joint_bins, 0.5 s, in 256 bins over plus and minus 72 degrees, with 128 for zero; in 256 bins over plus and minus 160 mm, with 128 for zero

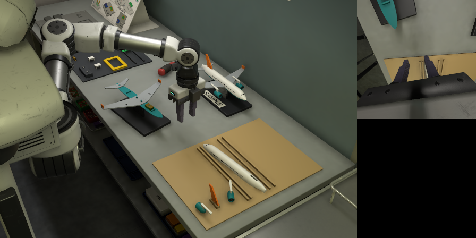R joints -72 109 92 110 72 82 -135, 684 128 112, -1 0 -100, 99 15 -1, 39. Torso joints 640. Base. Camera 110 -750 907, 42 67 -61, 85 -52 0

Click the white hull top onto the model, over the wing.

157 126 136 120 131 124 110 91 128 128 128 128
